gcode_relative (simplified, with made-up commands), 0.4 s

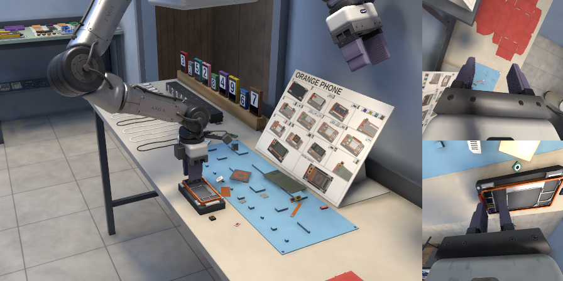R 192 -213 55, -1 0 -100, 97 -25 -1, 24. L 624 -116 442, 56 0 -83, -1 -100 -1, 63. Base. Camera 1060 -900 645, -69 60 -41, 66 75 0

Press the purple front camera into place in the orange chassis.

T1 G91 G1 X-3.8 Y-4.3 Z-7.1 A0.0 B0.0 C0.0 S0.0
